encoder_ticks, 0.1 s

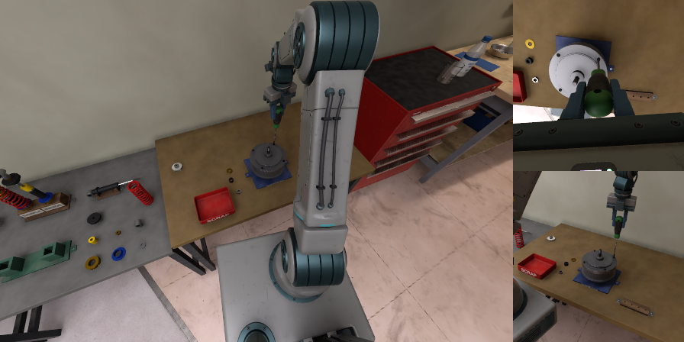R joints 10 29 2 95 0 55 151, 589 -80 277, 3 1 -100, 35 -94 0, 31. Torso joints 596. Base. Head -12 55. Camera -6 135 796, 55 -12 -82, -22 -98 0
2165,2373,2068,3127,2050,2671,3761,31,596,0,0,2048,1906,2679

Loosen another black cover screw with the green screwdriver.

2155,2378,2055,3133,2053,2659,3885,21,596,0,0,2048,1907,2679
